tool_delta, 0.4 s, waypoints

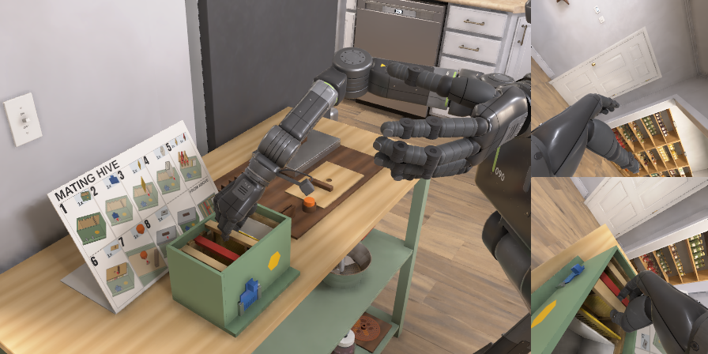R -80 736 942, -28 94 19, -60 -2 -80, 7, tips 15 31 124, 15 61 125, 7 45 63, -10 42 56, -22 42 51. L 128 221 494, -97 -15 20, 23 -16 96, 96, tips 15 12 123, 21 -106 124, 4 -106 125, -13 -107 122, -28 -104 102. Camera 889, 0 53 85, 100 0 0

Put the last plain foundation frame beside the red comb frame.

R504500510500497500493t501515495i502486495m500500500r500500500l500500500 L500500500
